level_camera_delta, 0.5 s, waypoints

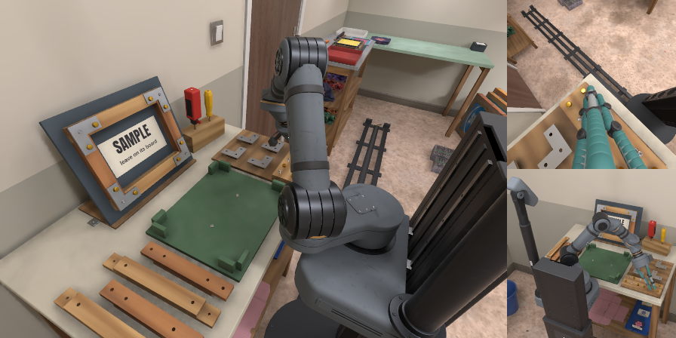R 248 534 830, 56 74 37, 78 -33 -53, 16. Base. Camera 582, 4 62 79, 100 -7 0

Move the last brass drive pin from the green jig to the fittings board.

R493502495500500500498 B500500500
